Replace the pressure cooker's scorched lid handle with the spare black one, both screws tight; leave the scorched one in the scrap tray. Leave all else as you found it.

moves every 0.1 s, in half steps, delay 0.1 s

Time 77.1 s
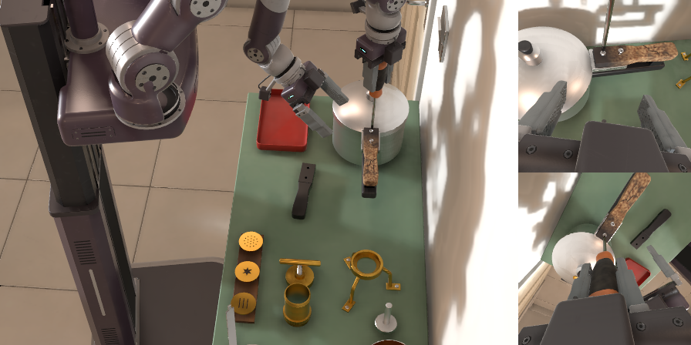C549 R555804578500600500416500446030e506703557 L536835582568567471460500408094e501727596

R501498498501618498500
R498498499501618498500
R498496499500620500500
R498498499500608500500
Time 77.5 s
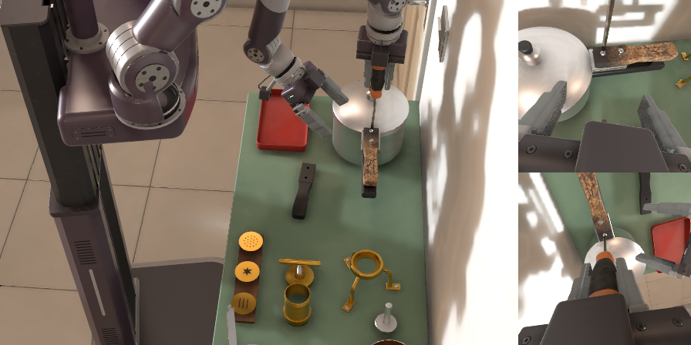C549 R555804578500600500404500529030e506703556 L536835582568567471460500408094e501727596

R498506499500570500500
R498512499498518499500
R497508501498456499500
R497502501501408498500
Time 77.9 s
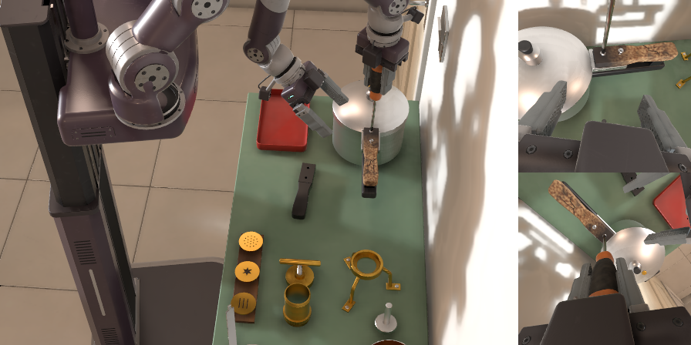C549 R556806578500600500421500561030e507704556 L536835582568567471460500408094e501727596

R496500500501386498500
R497500501500382500500
R497500501500378500500
R497500501500380500500
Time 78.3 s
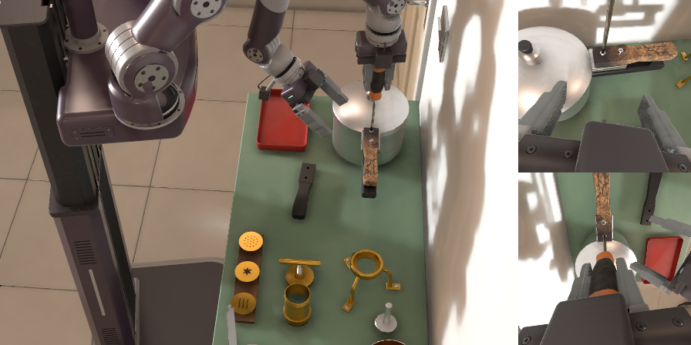C549 R555806578500600500401500485030e506704557 L536835582568567471460500408094e501727596

R496500500500380500500
R496500500500380500500
R496500498500380500500
R496500498500380500500
